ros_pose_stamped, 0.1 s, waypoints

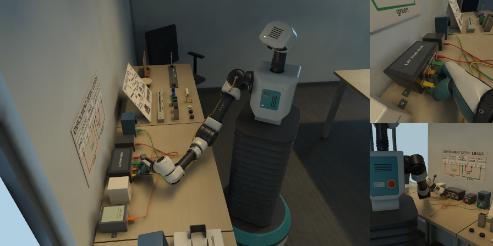R 528 -538 35, 40 -54 -74, -83 -56 -4, 2, tips 15 36 124, 16 60 125, 6 45 62, -10 43 56, -22 42 51. Base. Camera 1310 115 1048, -74 -35 -58, -42 91 -1
pose: {position: {x: 0.5277, y: -0.5381, z: 0.0350}, orientation: {x: 0.820, y: -0.442, z: 0.329, w: 0.155}}
gripper: {position: 0.0018}
thumb: {thumb_x: 0.0149, thumb_y: 0.0356, thumb_z: 0.1236}
index: {index_x: 0.0161, index_y: 0.0598, index_z: 0.1249}
middle: {middle_x: 0.0064, middle_y: 0.0448, middle_z: 0.0622}
ring: {ring_x: -0.0099, ring_y: 0.0430, ring_z: 0.0558}
little: {little_x: -0.0221, little_y: 0.0420, little_z: 0.0512}
base: {forward: 0.0000, left: 0.0000, turn_left: 0.000}

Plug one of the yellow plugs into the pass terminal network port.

pose: {position: {x: 0.5274, y: -0.5393, z: 0.0356}, orientation: {x: 0.818, y: -0.443, z: 0.333, w: 0.155}}
gripper: {position: 0.0000}
thumb: {thumb_x: 0.0144, thumb_y: 0.0349, thumb_z: 0.1235}
index: {index_x: 0.0158, index_y: 0.0601, index_z: 0.1248}
middle: {middle_x: 0.0069, middle_y: 0.0452, middle_z: 0.0628}
ring: {ring_x: -0.0101, ring_y: 0.0431, ring_z: 0.0566}
little: {little_x: -0.0214, little_y: 0.0410, little_z: 0.0517}
base: {forward: 0.0000, left: 0.0001, turn_left: 0.000}
